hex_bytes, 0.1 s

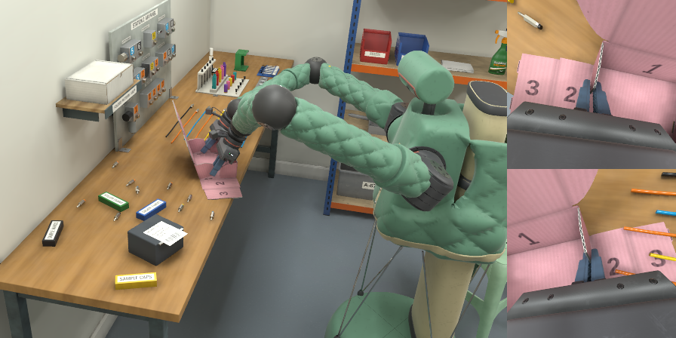R -135 969 1990, -61 78 -14, -22 0 97, 2. L -86 956 1785, -47 87 -10, -21 0 98, 8. Base. Camera 990, 3 46 89, 100 -6 0

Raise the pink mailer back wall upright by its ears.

800800800800800800FFF7FE7FE8078037FD7F0DA9800800800
